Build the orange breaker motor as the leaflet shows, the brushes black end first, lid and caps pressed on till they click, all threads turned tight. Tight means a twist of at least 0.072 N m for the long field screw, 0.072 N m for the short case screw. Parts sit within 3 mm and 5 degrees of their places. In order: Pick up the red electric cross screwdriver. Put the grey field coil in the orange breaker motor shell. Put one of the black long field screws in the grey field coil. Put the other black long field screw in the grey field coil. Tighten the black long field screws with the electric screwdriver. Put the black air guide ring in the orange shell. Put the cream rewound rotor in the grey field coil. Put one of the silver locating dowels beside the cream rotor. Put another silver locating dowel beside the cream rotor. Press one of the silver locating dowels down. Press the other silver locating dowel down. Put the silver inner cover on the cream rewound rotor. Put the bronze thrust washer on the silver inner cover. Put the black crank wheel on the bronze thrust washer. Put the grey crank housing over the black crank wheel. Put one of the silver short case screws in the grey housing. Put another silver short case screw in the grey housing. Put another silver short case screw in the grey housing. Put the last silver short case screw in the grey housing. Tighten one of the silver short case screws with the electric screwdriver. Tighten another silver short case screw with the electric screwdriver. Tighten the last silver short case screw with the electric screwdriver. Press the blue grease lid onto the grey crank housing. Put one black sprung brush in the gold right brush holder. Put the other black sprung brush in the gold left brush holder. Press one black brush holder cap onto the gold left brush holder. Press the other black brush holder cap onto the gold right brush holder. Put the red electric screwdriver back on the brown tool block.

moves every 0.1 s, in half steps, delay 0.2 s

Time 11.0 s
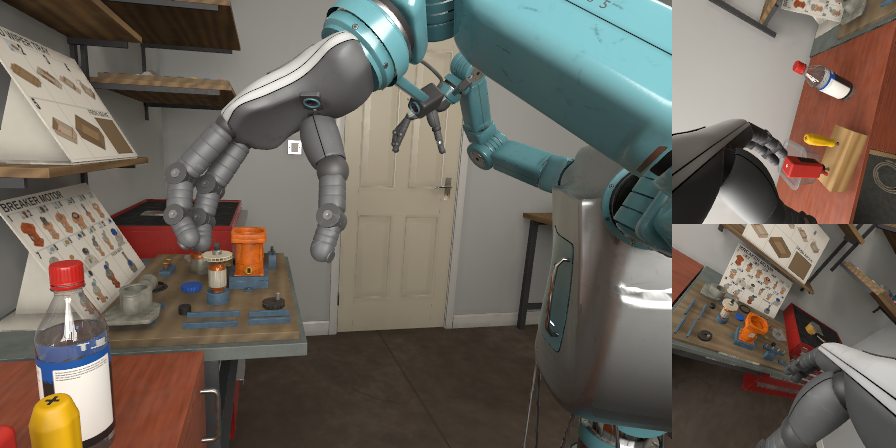C511 R552498510500600500407500536096t515488623i521606624m504606625e609496544 L486514317492592461598500480075t515498624i521408625m504408625e564508297

hold
L470514493502494499500
L437530482503488501500
L415542477503486501500
L409542474503484501500
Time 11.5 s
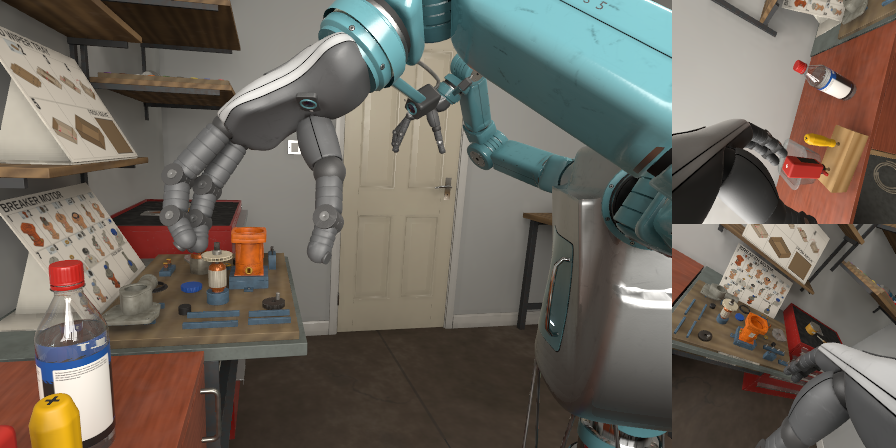C511 R552498510500600500406500535096t515488623i521606624m504606625e609496544 L482516316493592461598500483075t515498624i521408625m504408625e561508299

L409542474504484500500
L410542476504484500500
L417538476503486501500
L428534479501488502500
L443528484501490502500
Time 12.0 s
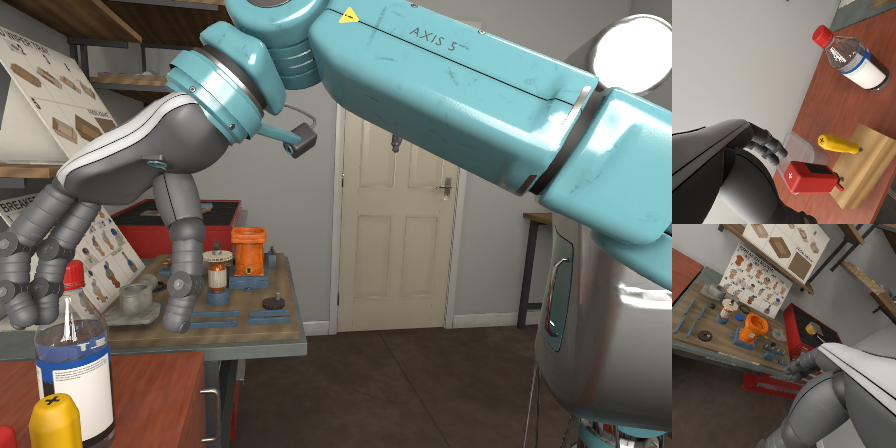C511 R551498510500600500406500535096t515488623i521606624m504606625e609496544 L459527309500594465600499497075t515498624i521408625m504408625e547506309

L455522488501492502500
L474512492
hold
hold
hold
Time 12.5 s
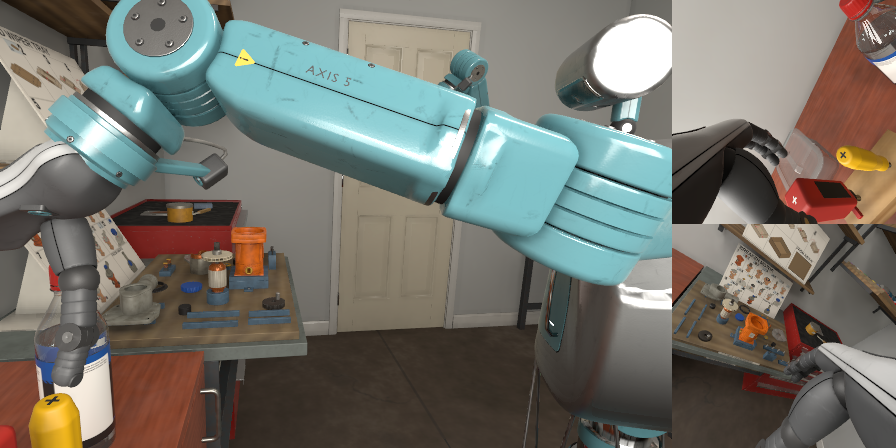C511 R551498510500600500406500535096t515488623i521606624m504606625e609496544 L447533306502594466600499504075t515498624i521408625m504408625e540506317

L500522493
L501544483
L502556477
L502558477e514514484
L502554480
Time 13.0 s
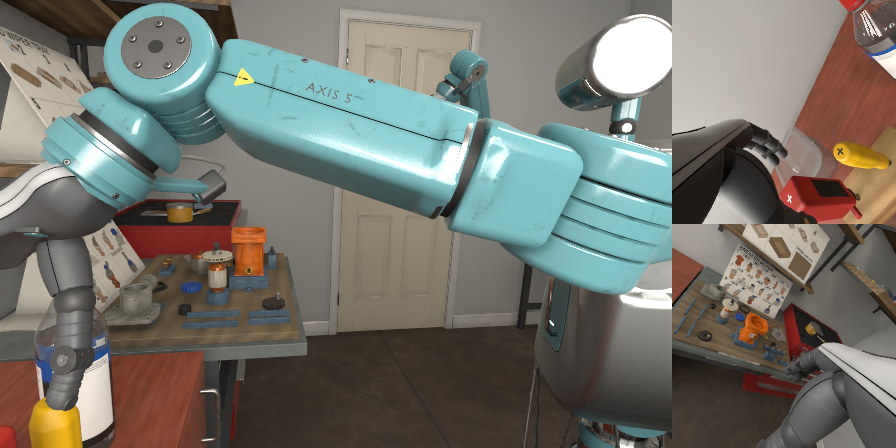C511 R551498510500600500406500535096t515488623i521606624m504606625e609496544 L447539304502594465600500504075t515498624i521408625m504408625e541509314

L502548480
L500540486
L501528490
L501514494
hold
